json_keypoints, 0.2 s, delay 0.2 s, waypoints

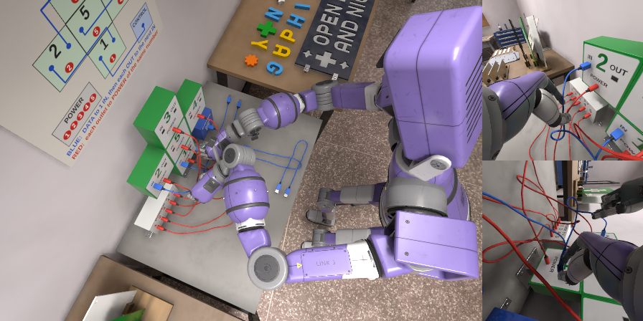R 648 -49 126, 80 -9 -59, 15 99 6, 1, tips 10 35 124, 17 57 126, 7 45 63, -11 43 56. L 611 112 200, 42 -11 -90, -33 -94 -4, 12, tips 15 -27 124, 15 -66 125, 6 -43 74, -10 -40 66. Base. Camera 406 318 1094, 9 -35 -93, -97 -23 -1
{"right": {"points": [552.1, -38.4, 196.6, 646.9, -59.0, 125.2, 650.1, -38.5, 126.5], "thumb": [9.7, 35.1, 123.5], "index": [17.4, 57.1, 125.5], "middle": [6.5, 44.9, 62.9], "ring": [-10.8, 43.5, 55.9]}, "left": {"points": [560.2, 125.8, 307.9, 605.5, 97.2, 199.3, 616.2, 127.3, 200.5], "thumb": [15.1, -27.4, 124.3], "index": [15.4, -65.6, 124.9], "middle": [6.3, -43.3, 74.4], "ring": [-9.7, -40.1, 65.6]}, "base": [0.0, 0.0, 0.000]}

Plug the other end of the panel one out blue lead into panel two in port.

{"right": {"points": [556.3, -39.9, 196.0, 651.4, -59.9, 124.9, 654.4, -40.1, 126.1], "thumb": [18.2, 53.1, 117.5], "index": [19.4, 38.1, 117.5], "middle": [6.5, 44.9, 62.2], "ring": [-10.8, 43.5, 54.9]}, "left": {"points": [560.4, 125.6, 308.9, 605.7, 96.9, 200.4, 616.4, 127.1, 201.6], "thumb": [14.3, -26.7, 124.3], "index": [15.0, -66.2, 125.8], "middle": [6.3, -43.2, 74.4], "ring": [-9.7, -40.1, 65.7]}, "base": [0.7, -0.4, 0.000]}
